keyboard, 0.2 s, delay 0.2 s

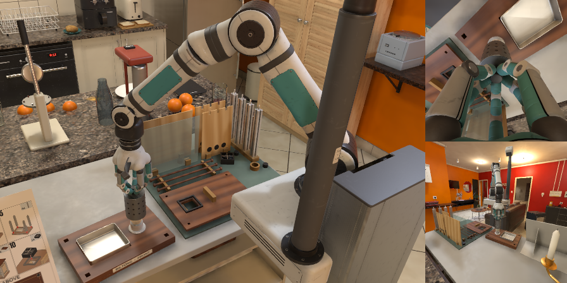R -202 738 910, 0 100 0, -60 0 80, 14, tips 0 -14 146, 14 -4 146, 9 13 147, -9 12 146, -14 -4 146. Base. Camera 935, 2 53 85, 100 -5 0

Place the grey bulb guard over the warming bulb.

> f20 x14
